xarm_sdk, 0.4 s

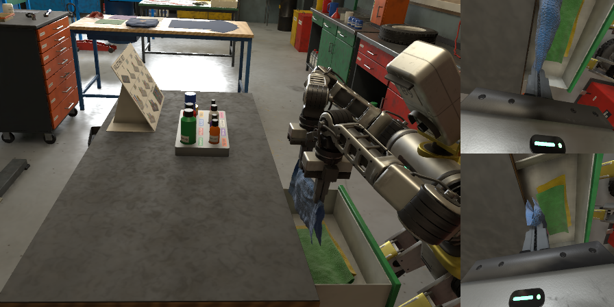R 380 -81 939, 2 1 -100, -100 0 -2, 2. L 381 92 939, 2 -4 -100, -100 1 -2, 2. Base. Camera 685 892 1474, -8 -89 -46, -100 6 6
right.set_servo_cartesian([379.7, -80.6, 939.3, -178.8, 0.3, -90.2])
right.set_gripper_position(17)
left.set_servo_cartesian([380.6, 92.4, 938.9, -179.0, -2.3, -90.3])
left.set_gripper_position(18)
base.move(0.0, 0.0, 0.0)

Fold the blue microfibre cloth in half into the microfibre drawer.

right.set_servo_cartesian([381.9, -80.7, 884.7, -175.1, 0.3, -90.1])
right.set_gripper_position(28)
left.set_servo_cartesian([383.7, 92.4, 885.0, -175.2, -2.6, -90.5])
left.set_gripper_position(29)
base.move(0.1, 0.1, 0.0)
